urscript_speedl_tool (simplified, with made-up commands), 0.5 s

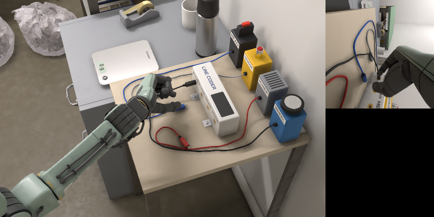R -11 970 760, 76 59 29, -33 -4 94, 9, tips 19 36 148, 21 76 150, 8 52 89, -13 48 80. Camera 1029, -3 80 60, 100 4 0

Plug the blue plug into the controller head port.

speedl(in_tool([0.016, -0.001, 0.028, -0.02, 0.00, -0.01]), a=5)
rq_move(235)
set_thumb([0.000, 0.000, 0.000])
set_index([0.000, 0.000, 0.000])
set_middle([0.000, 0.000, 0.000])
set_ring([0.000, 0.000, 0.000])
